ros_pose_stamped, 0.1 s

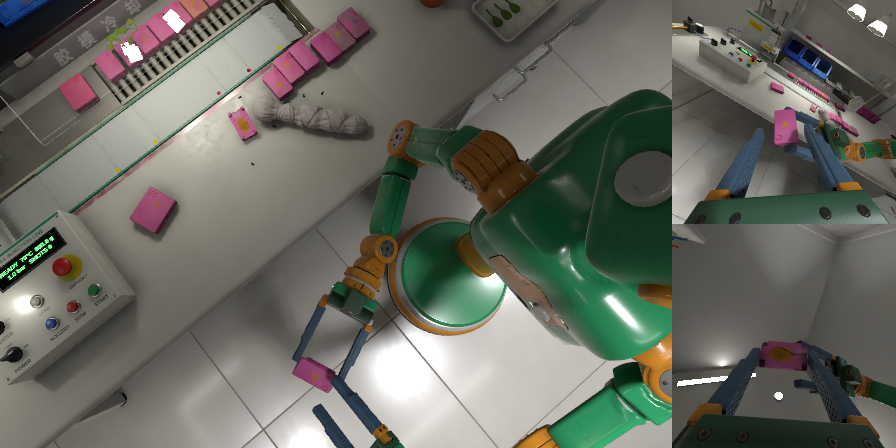R 448 -106 199, 91 39 16, -37 92 -12, 69. L 464 -59 225, 5 -92 -38, -80 -27 54, 58. Camera 354 -160 1004, -10 -14 -99, -77 64 -1
right_pose: {position: {x: 0.4479, y: -0.1062, z: 0.1991}, orientation: {x: -0.167, y: 0.628, z: 0.107, w: 0.752}}
right_gripper: {position: 0.0692}
left_pose: {position: {x: 0.4641, y: -0.0587, z: 0.2247}, orientation: {x: 0.749, y: -0.360, z: 0.268, w: 0.487}}
left_gripper: {position: 0.0580}

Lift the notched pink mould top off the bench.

right_pose: {position: {x: 0.4480, y: -0.1061, z: 0.1992}, orientation: {x: -0.167, y: 0.628, z: 0.107, w: 0.753}}
right_gripper: {position: 0.0594}
left_pose: {position: {x: 0.4636, y: -0.0612, z: 0.2235}, orientation: {x: 0.749, y: -0.360, z: 0.267, w: 0.487}}
